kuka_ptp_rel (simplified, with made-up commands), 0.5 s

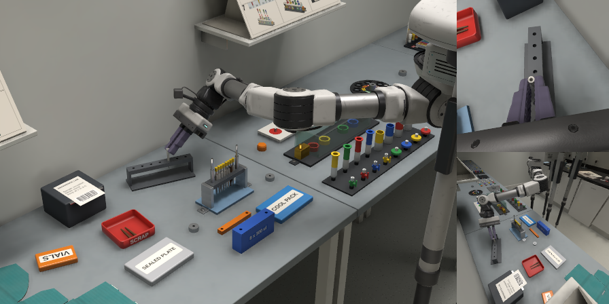R joints -63 95 104 88 -51 -87 -106, 813 347 89, 19 69 -70, 97 -26 1, 7. Torso joints 670. Base. Camera -413 1424 1038, 59 -63 -51, -73 -68 0

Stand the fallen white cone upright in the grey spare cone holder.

PTP_REL {A1 0.17, A2 -1.07, A3 0.57, A4 -0.29, A5 1.01, A6 0.37, A7 -0.48}
GRIP(4.6)
